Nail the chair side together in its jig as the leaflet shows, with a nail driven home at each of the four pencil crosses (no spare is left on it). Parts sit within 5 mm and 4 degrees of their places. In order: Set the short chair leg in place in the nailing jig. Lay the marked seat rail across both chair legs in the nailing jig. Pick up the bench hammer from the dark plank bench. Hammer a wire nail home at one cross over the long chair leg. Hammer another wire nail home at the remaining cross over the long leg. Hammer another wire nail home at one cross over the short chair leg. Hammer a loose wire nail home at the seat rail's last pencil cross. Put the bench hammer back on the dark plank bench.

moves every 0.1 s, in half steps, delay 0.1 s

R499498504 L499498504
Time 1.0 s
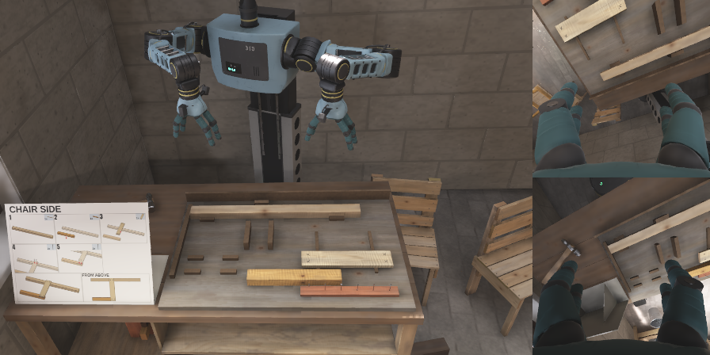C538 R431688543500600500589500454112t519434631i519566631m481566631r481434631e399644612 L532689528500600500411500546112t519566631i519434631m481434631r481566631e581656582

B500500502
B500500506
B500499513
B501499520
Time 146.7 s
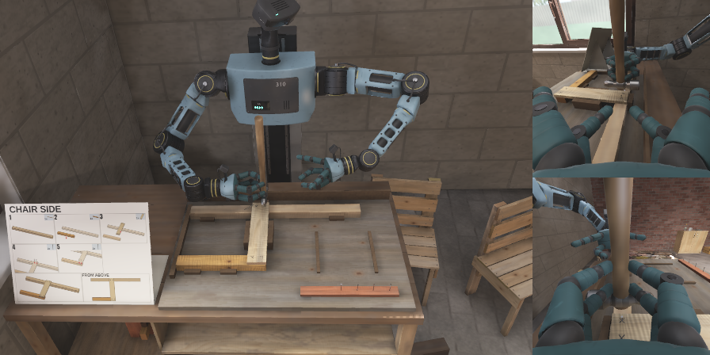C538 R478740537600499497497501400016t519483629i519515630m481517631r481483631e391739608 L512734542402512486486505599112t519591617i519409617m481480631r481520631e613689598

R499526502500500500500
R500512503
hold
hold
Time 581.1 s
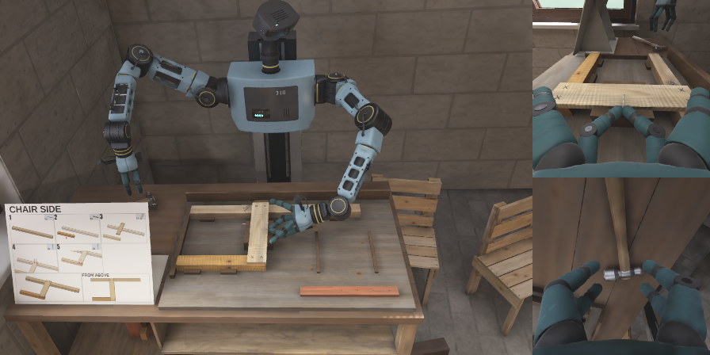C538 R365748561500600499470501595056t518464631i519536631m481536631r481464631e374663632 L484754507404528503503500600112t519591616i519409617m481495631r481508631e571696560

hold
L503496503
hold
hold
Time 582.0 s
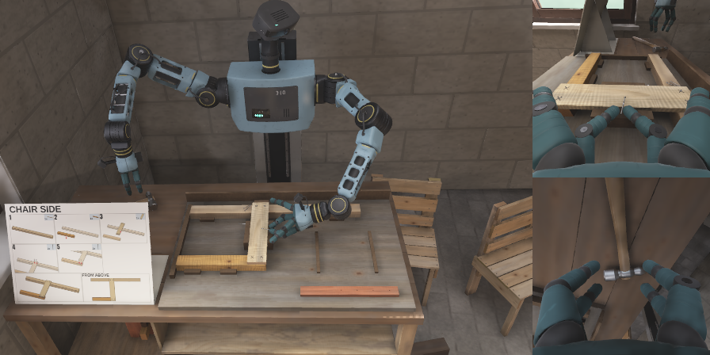C538 R365748561500600499470501595056t519464631i519536631m481536631r481464631e374663632 L485753507404528503503500600112t519591616i519409617m481489631r481512631e571695561

hold
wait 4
L502494501
L500490503
L497486503500502500500
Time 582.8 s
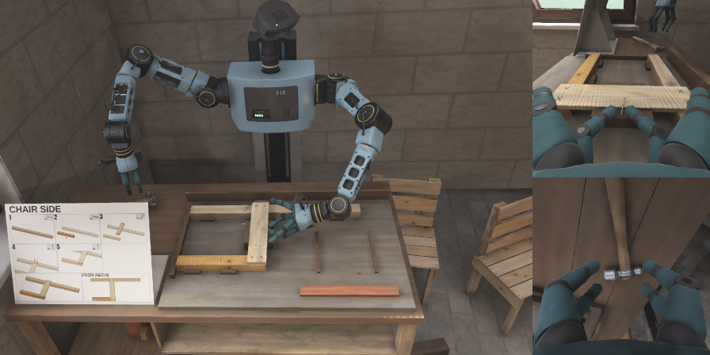C538 R365748561500600499470501595056t518464631i519536631m481536631r481464631e374663632 L485753507404528503503500600112t519591616i519409617m481486631r481514631e571695561

L493486505
L486490504498504499500
L479494506500506497500
L475498508500508497500
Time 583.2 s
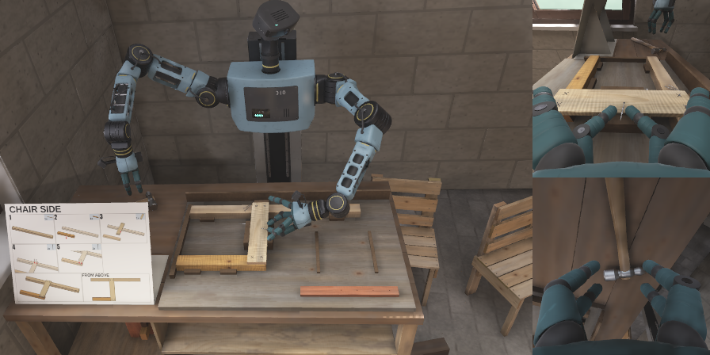C538 R365747561500600499470501595056t518464631i519536631m481536631r481464631e374663632 L483751508404528504505500600112t519591616i519409617m481486631r481514631e570694560

L475498508500508497500
L481498507500506497500
L485498505500504497500
L490498505
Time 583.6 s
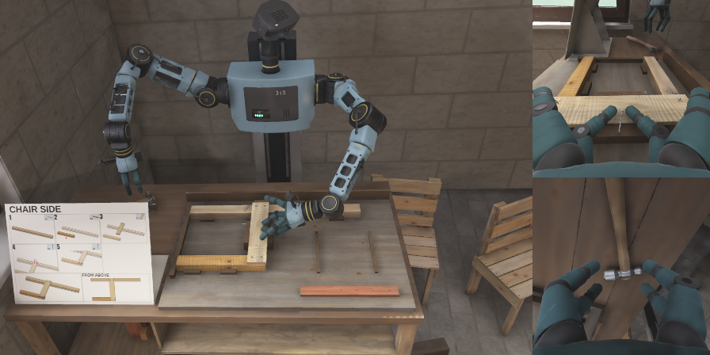C538 R365748561500600499470501595056t518464631i519536631m481536631r481464631e374663632 L478751509405530509509500600112t519591616i519409617m481486631r481514631e566694559

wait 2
L503498503
hold
Lm500509498r500492499
Lr500491498
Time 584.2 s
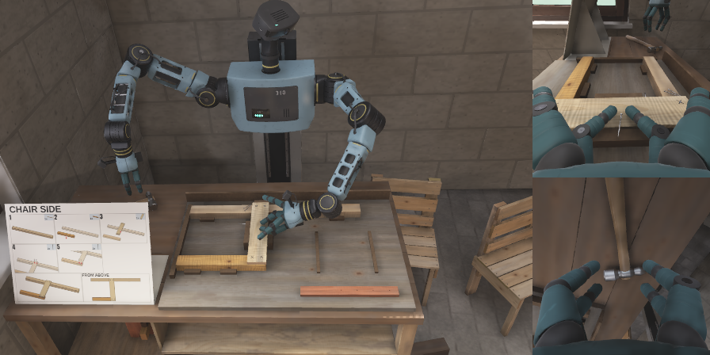C538 R365748561500600499470501595056t519464631i519536631m481536631r481464631e374663632 L477750509405531509510500600112t519591616i519409617m481486631r481514631e565693559

hold
hold
Lr500497499
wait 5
L502500501
L502504501
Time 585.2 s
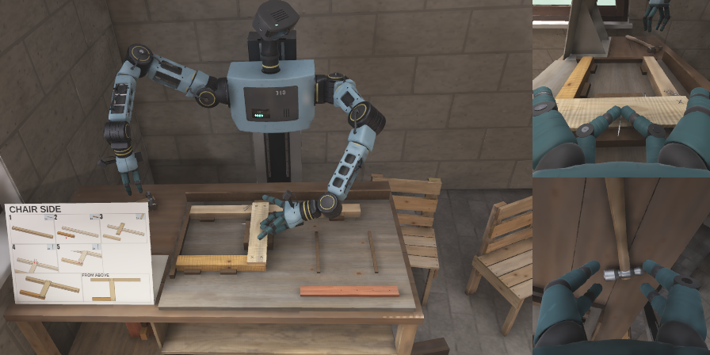C538 R365748561500600499470501595056t518464631i519536631m481536631r481464631e374663632 L477750509405531509510500600112t519591616i519409617m481493630r481507630e565693559

L502506501
L503508503
L503508503
L502506504
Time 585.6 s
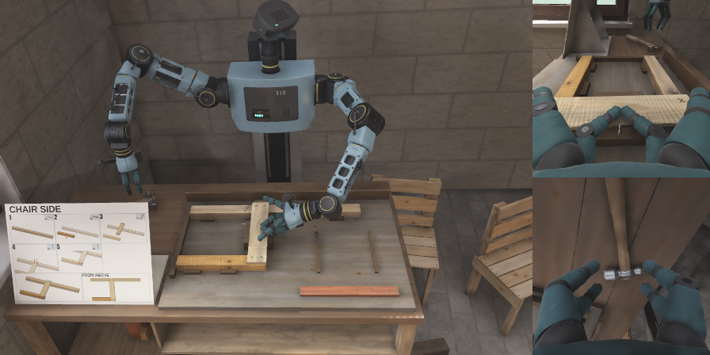C538 R365748561500600499470501595056t518464631i519536631m481536631r481464631e374663632 L477752509405531509510500600112t519591616i519409617m481493630r481507630e565695559

L500504506
L498500509
L498500509
L498498511m500503499
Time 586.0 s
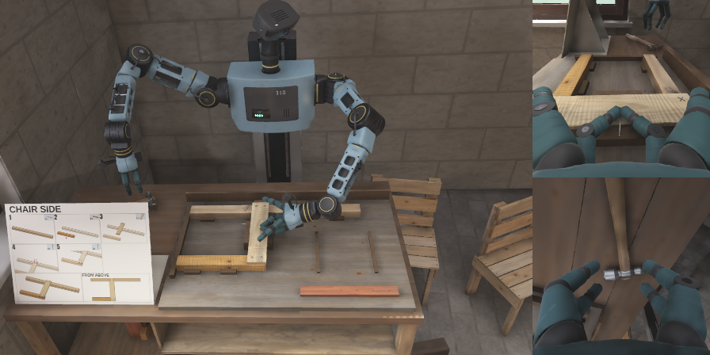C538 R365748561500600499470501595056t518464631i519536631m481536631r481464631e374663632 L477753510405531509510500600112t519591616i519409617m481494629r481506630e565695559

L500498513m500503499
L501498514m500504499r500499499
L500498516500502500500
L500500516
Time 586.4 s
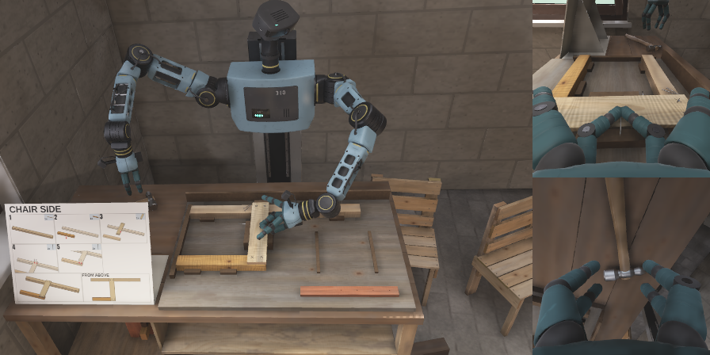C538 R365748561500600499470501595056t519464631i519536631m481536631r481464631e374663632 L476752512405531509510500600112t519591616i519409617m481496629r481506630e566694559

L500500513m500501499
L501500508m500500499r500498499
hold
hold
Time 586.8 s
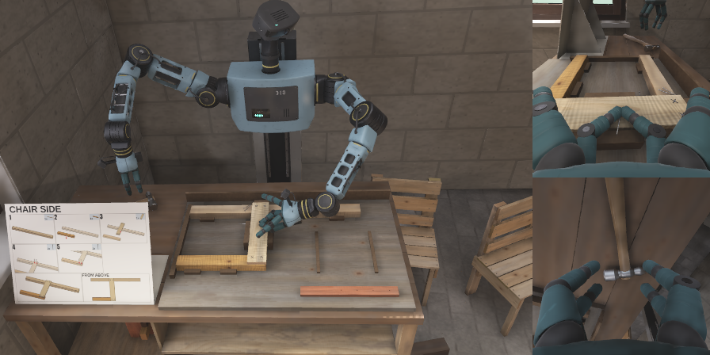C538 R365748561500600499470501595056t519464631i519536631m481536631r481464631e374663632 L476753513405531510510500599112t519591616i519409617m481495629r481506629e567693559

hold
Lm500500501
hold
Lm500501501
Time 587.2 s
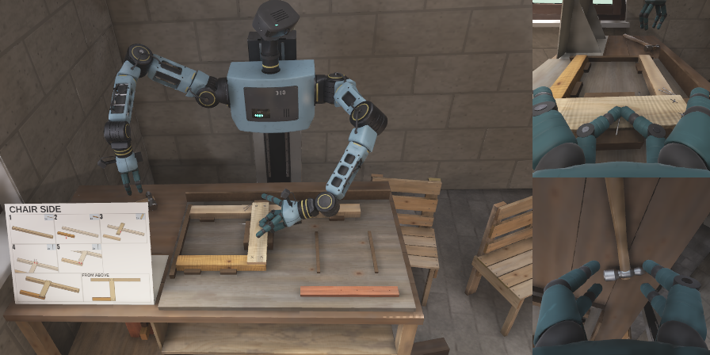C538 R365748561500600499470501595056t518464631i519536631m481536631r481464631e374663632 L476753513405531510510500599112t519591616i519409617m481495629r481506629e567693559

hold
L502498504m500502499
L502498510
L501498514m500502498
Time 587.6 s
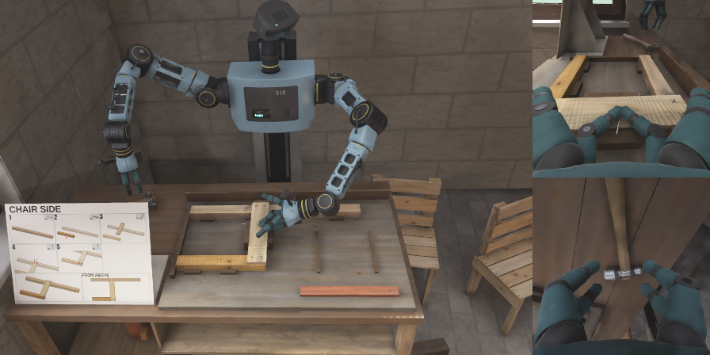C538 R365748561500600499470501595056t518464631i519536631m481536631r481464631e374663632 L476753514405531510510500599112t519591616i519409617m481495630r481506629e567693560

L502498520m500501499
L502500523
L502500523
L500500524
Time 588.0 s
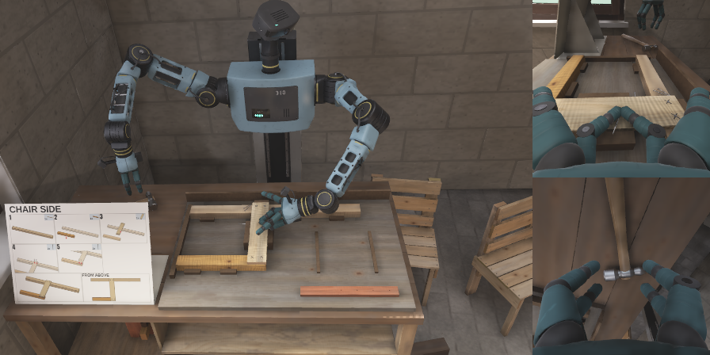C538 R365748561500600499470501595056t518464631i519536631m481536631r481464631e374663632 L476753517405531510510500599112t519591616i519409617m481495629r481506629e569692560

L500498524r500498500
L500498524m500502500r500497500e506492502
L502500525r500496500e506492502
L502500525m500503500r500498500
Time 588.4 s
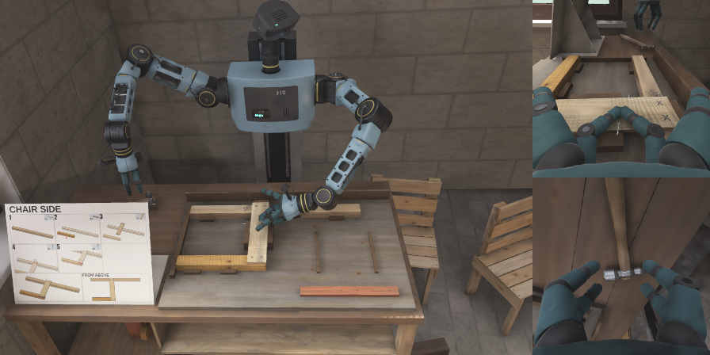C538 R365747561500600499470501595056t518464631i519536631m481536631r481464631e374663632 L476753521405531510510500599112t519591616i519409617m481495630r481505630e571691561

L502500525m500502499r500499499
L502500523m500502499
L502500520r500499499
L501500514m500502498
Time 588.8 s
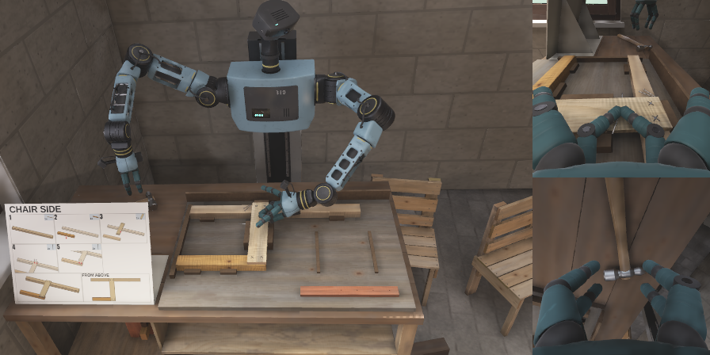C538 R365748561500600499470501595056t519464631i519536631m481536631r481464631e374663632 L476753524405531510510500599112t519591616i519409617m481495630r481505630e573690562

hold
Lm500503497
Lm500504498
hold
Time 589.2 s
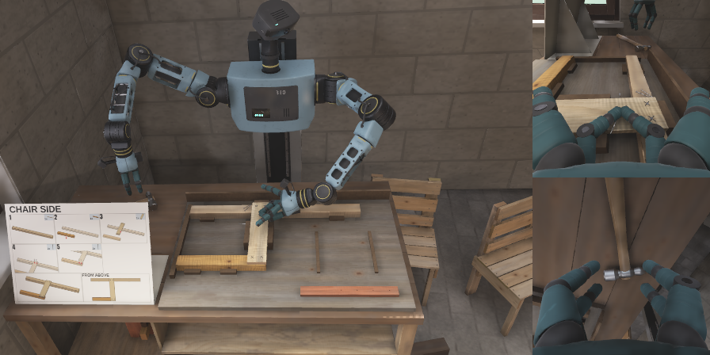C538 R365748561500600499470501595056t519464631i519536631m481536631r481464631e374663632 L476753526405531510510500599112t519591616i519409617m481496628r481505630e573690562

Lm500502500
Lm500500501
hold
L500500500m500500501
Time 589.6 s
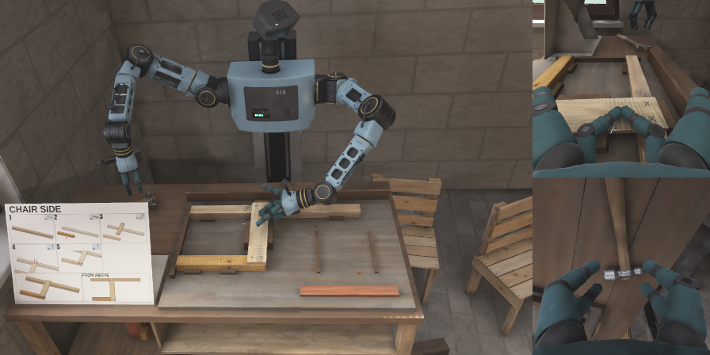C538 R365748561500600499470501595056t519464631i519536631m481536631r481464631e374663632 L476753526405531510510500599112t519591616i519409617m481496629r481506630e573690562

L498500499m500500501r500499499
L498500499
L497500500r500499499
L498500506r500498499
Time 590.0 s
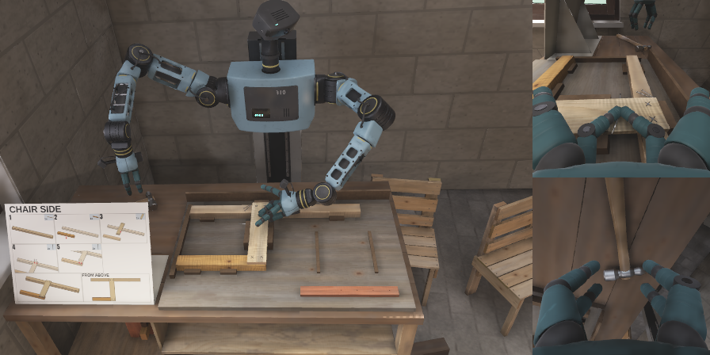C538 R365748561500600499470501595056t518464631i519536631m481536631r481464631e374663632 L476753525405531510510500599112t519591616i519409617m481495630r481505629e573690562

L497500510
L500500513m500502499r500498499
L500500516m500502498
L500500516m500503497
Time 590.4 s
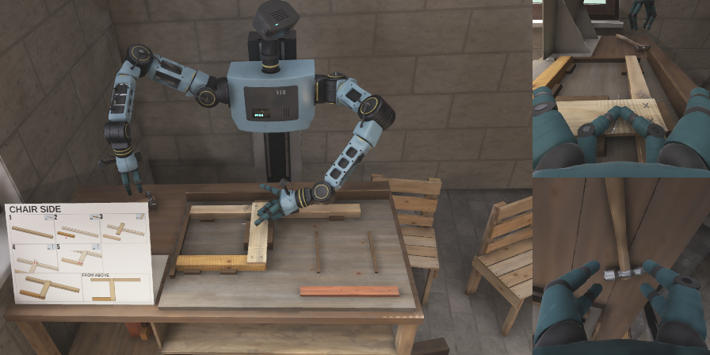C538 R365748561500600499470501595056t518464631i519536631m481536631r481464631e374663632 L475753527405531510510500599112t519591616i519409617m481495630r481504629e574690562

L500500516500502500500m500504496r500499500
L500500516m500504497r500500501
L500500516m500503499
L498500514m500501501r500499500
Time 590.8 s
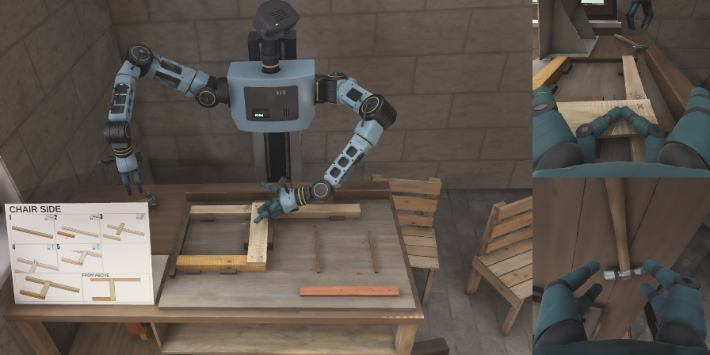C538 R365747561500600499470501595056t519464631i519536631m481536631r481464631e374663632 L475753529405531511511500599112t519591616i519409617m481496627r481505630e574689562

L500500513500502500500m500500502r500499499
L499500510
Lm500501502
L502500504
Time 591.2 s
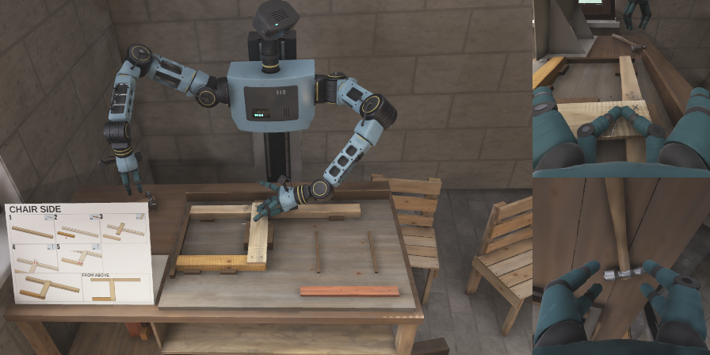C538 R365748561500600499470501595056t518464631i519536631m481536631r481464631e374663632 L474753531406531511512500599112t519591616i519409617m481495630r481506629e575689562

Lr500498499
Lm500502499r500497499
Lm500503497
Lm500500498r500497499
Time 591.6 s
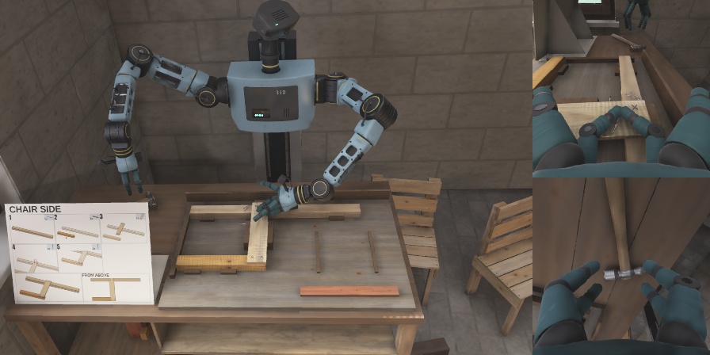C538 R365748561500600499470501595056t518464631i519536631m481536631r481464631e374663632 L474753531406531511512500599112t519591616i519409617m481495631r481505629e575689563

L502500504m500500498
L502500510m500501498r500499500
L502500513m500503497
L503500515r500502501
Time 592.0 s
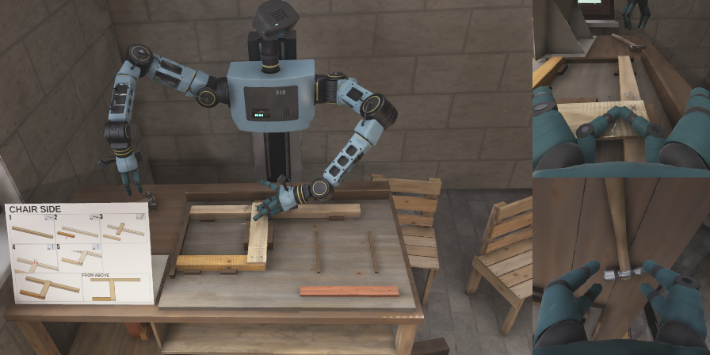C538 R365748561500600499470501595056t519464631i519536631m481536631r481464631e374663632 L474753532406531511512500599112t519591616i519409617m481494629r481503629e575689563

L501500517m500505498
L501500517m500505500
L500500518m500506500r500499499
L501500517m500503502r500498499
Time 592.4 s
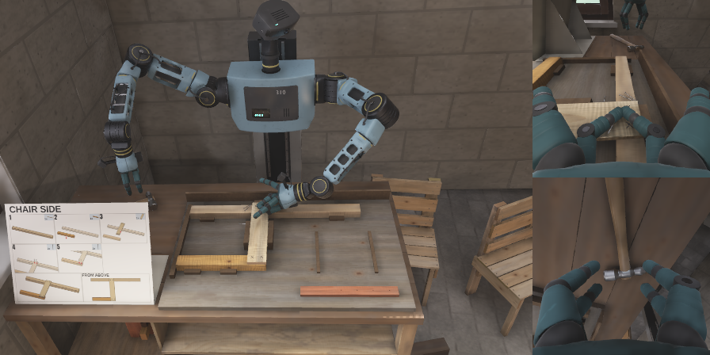C538 R365747561500600499470501595056t518464631i519536631m481536631r481464631e374663632 L474753535406531511512500599112t519591616i519409617m481497628r481507630e576689563

L503500518m500501502
L501502517m500498502
L501502517m500496501
L502502513m500496500
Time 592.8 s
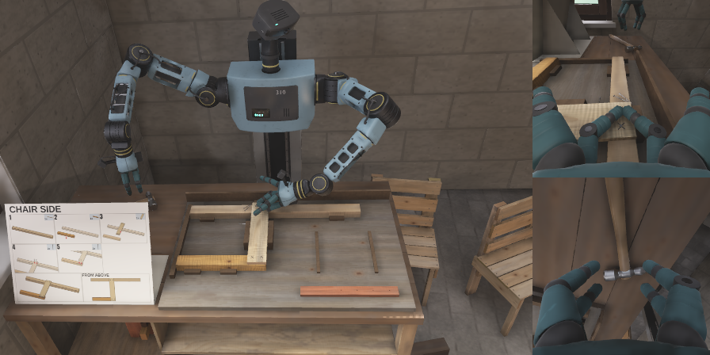C538 R365747561500600499470501595056t518464631i519536631m481536631r481464631e374663632 L474752538406531511512500599112t519591616i519409617m481495631r481508631e578689564

L500502506m500497499
L499502502m500499498
L498502496m500502497r500498499
L500502494m500505497
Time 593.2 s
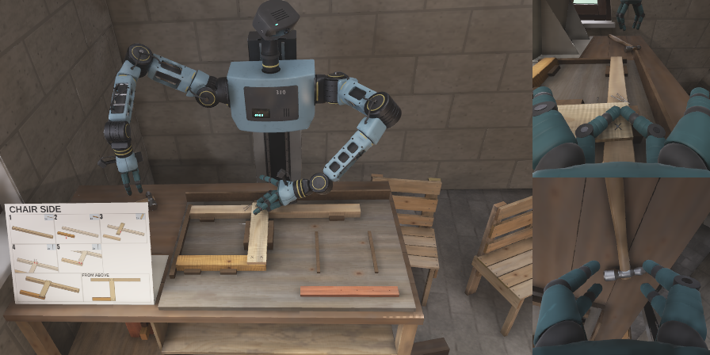C538 R365748561500600499470501595056t518464631i519536631m481536631r481464631e374663632 L474752538406531511512500599112t519591616i519409617m481492629r481506630e578689564

L499502492m500507497
L501500493m500509498
Lm500504500
L500496497m500501501
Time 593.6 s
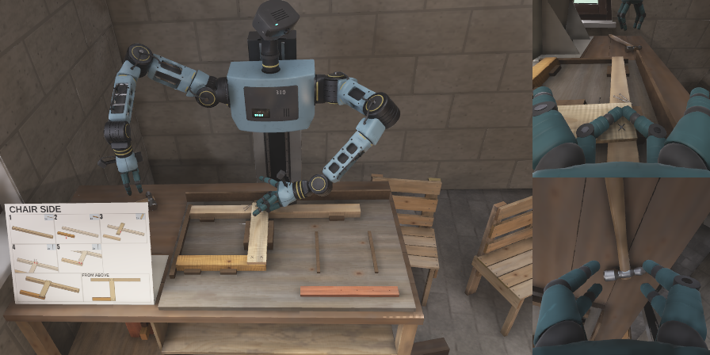C538 R365748561500600499470501595056t519464631i519536631m481536631r481464631e374663632 L474753537406531512512500599112t519591616i519409617m481496628r481508630e577689564

L497492500m500499501
L494488500
L490490502
L487492502
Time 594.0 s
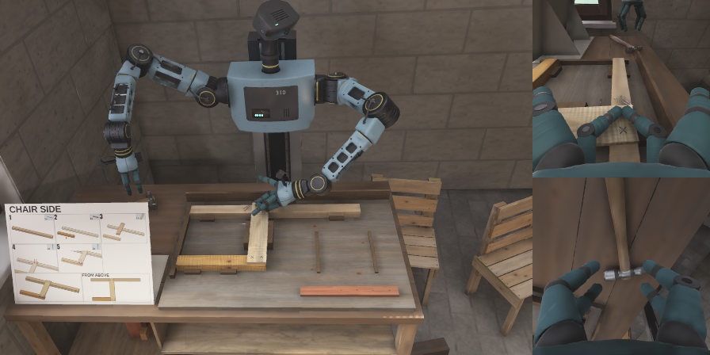C538 R365748561500600499470501595056t519464631i519536631m481536631r481464631e374663632 L473751537406531511512500599112t519591616i519409617m481494630r481508630e577688564

L486496504
L489498504
hold
L499498502
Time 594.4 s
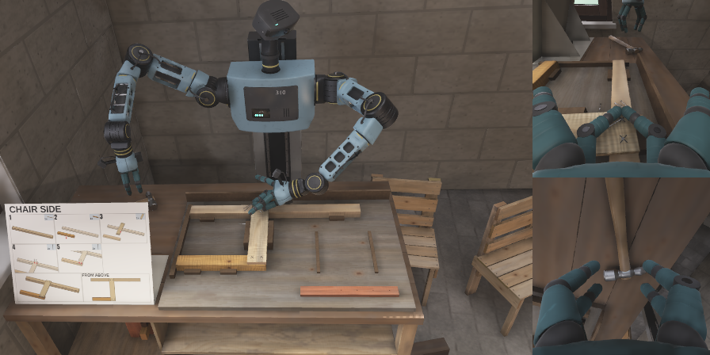C538 R365748561500600499470501595056t518464631i519536631m481536631r481464631e374663632 L470751537406531511512500599112t519591616i519409617m481494630r481508630e575688563

hold
hold
L503500500500508500500
L505500497500516500500
L508500494498526499500
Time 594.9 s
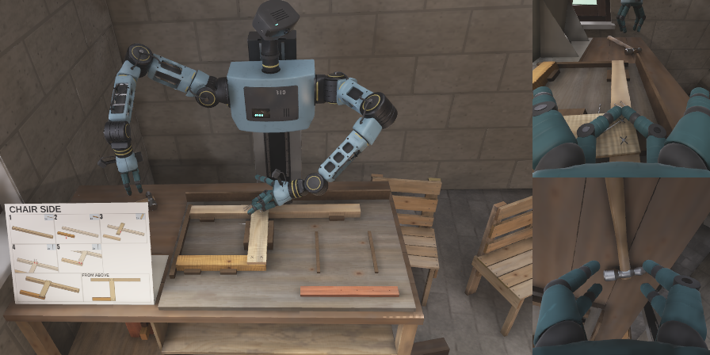C538 R365747561500600499470501595056t518464631i519536631m481536631r481464631e374663632 L470751537406531514514500599112t519591616i519409617m481494630r481508630e575688563

L509498492498532499500
L508498491498536499500
L508498491498538499500
L508500494500538497500
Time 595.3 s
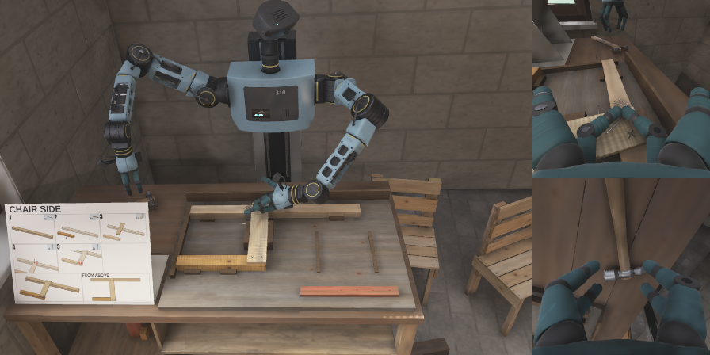C538 R365748561500600499470501595056t519464631i519536631m481536631r481464631e374663632 L472751535412532535536500593112t519591616i519409617m481494630r481508630e565688560

L508500494498538496500
L508500494498534496500
L507500495498528499500
L504502498500518500500
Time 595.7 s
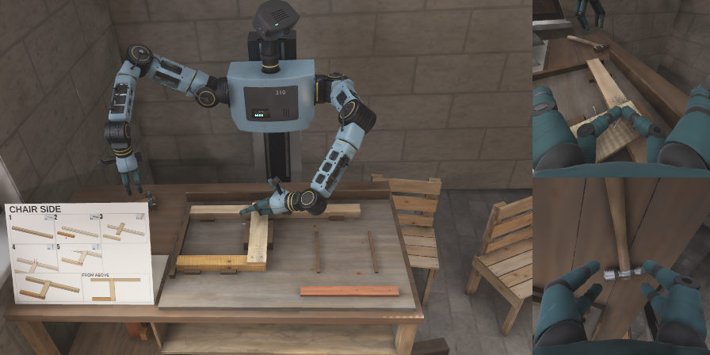C538 R365748561500600499470501595056t518464631i519536631m481536631r481464631e374663632 L473751534421534551554500584112t519591616i519409617m481494630r481508630e557690558

L503506500
L503508500
L503508503500498500500
L502506504500490500500
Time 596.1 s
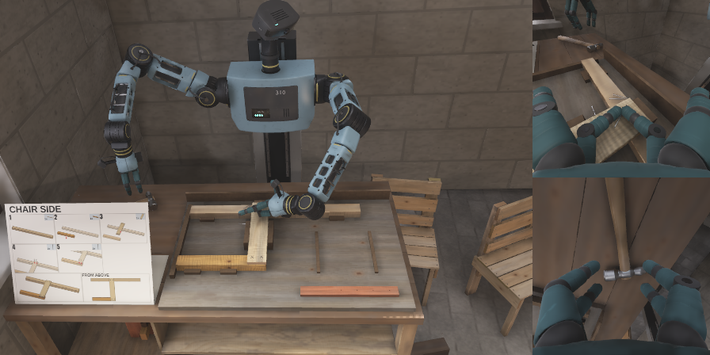C538 R365748561500600499470501595056t518464631i519536631m481536631r481464631e374663632 L473752534424534555559500581112t519591616i519409617m481494630r481508630e553694557

L502502504500484500500
L503500503499478502500
L503498503498474499500m500502499r500497499
L503498503498472499500m500503499r500496499
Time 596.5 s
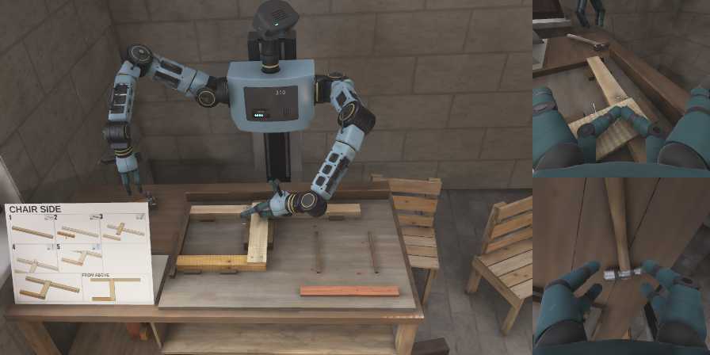C538 R365748561500600499470501595056t519464631i519536631m481536631r481464631e374663632 L473753534419533547550500586112t519591616i519409617m481494630r481506629e557692558

L503498503500470500500m500504498r500496498
L505500504500472500500r500497499
L505500504500472500500m500502499r500499499
L505500504500472500500m500501500
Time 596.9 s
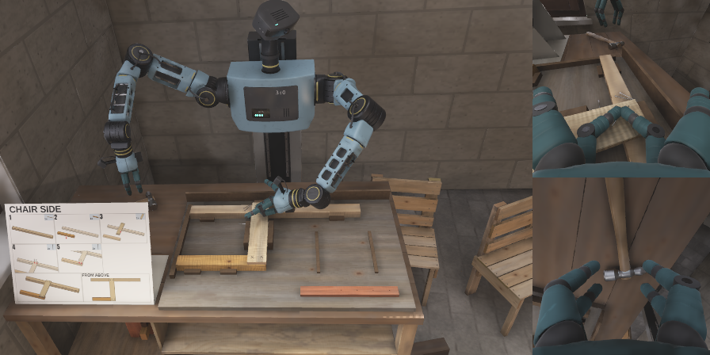C538 R365748561500600499470501595056t519464631i519536631m481536631r481464631e374663632 L473753534411534530532500595112t519591616i519409617m481494629r481505629e567688560

L502498504500472500500r500499500
L502498504500472500500m500502499
L505500504500472500500m500504498
L505500504500472500500m500504497
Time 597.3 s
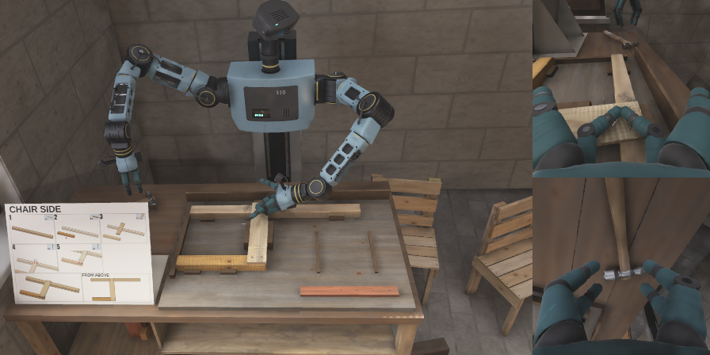C538 R365748561500600499470501595056t519464631i519536631m481536631r481464631e374663632 L473753534407534514515500599112t519591616i519409617m481495629r481505630e574687563

L505500504500472500500m500502499r500499499
L503500505499470502500m500502499
L503500505499470502500
L503500505500472500500
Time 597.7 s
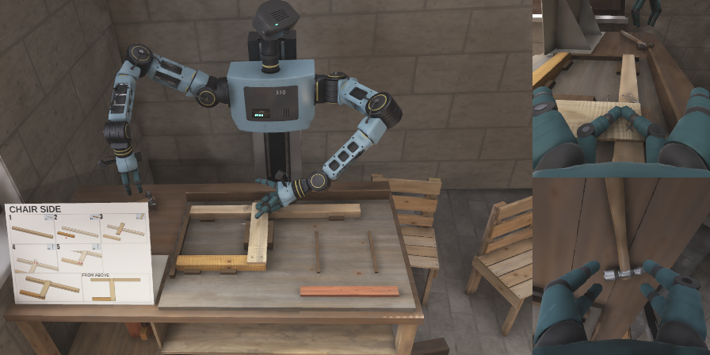C538 R365748561500600499470501595056t519464631i519536631m481536631r481464631e374663632 L474753534406534496496500600112t519591616i519409617m481495629r481507630e582691565

L503498505500472500500m500503499
L502500507502472501500m500504499
L502500507500472500500r500497499
L505500507500472500500m500502500r500498499
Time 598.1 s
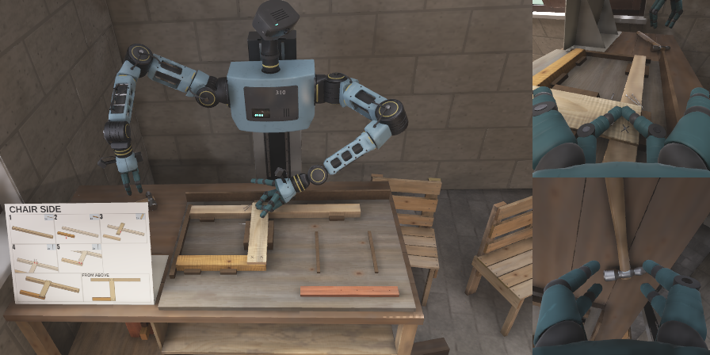C538 R365748561500600499470501595056t519464631i519536631m481536631r481464631e374663632 L473753535408534481479500598112t519591616i519409617m481495629r481507630e590702570

L506500505499472502500m500501499
L507500504499476502500
L507500501499480502500m500501499
Lr500496499
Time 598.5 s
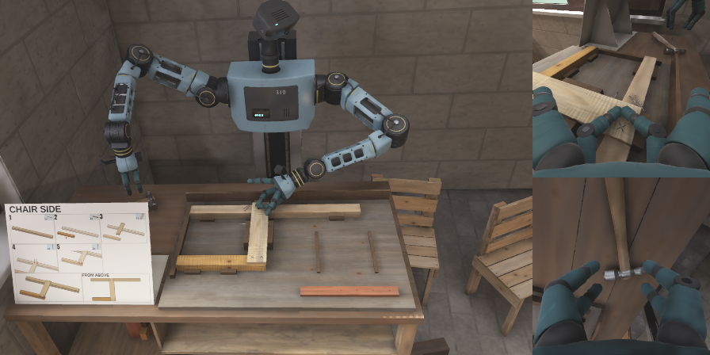C538 R365747561500600499470501595056t518464631i519536631m481536631r481464631e374663632 L474753535412534468466500594112t519591616i519409617m481494629r481507630e594717576

Lr500497499
hold
L500498503500498500500r500498499
hold
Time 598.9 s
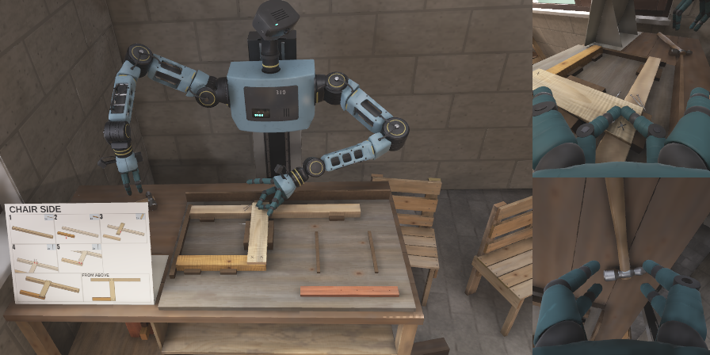C538 R365748561500600499470501595056t519464631i519536631m481536631r481464631e374663632 L474753535413534465463500593112t519591616i519409617m481493630r481507630e594722578

hold
L502500501
hold
hold
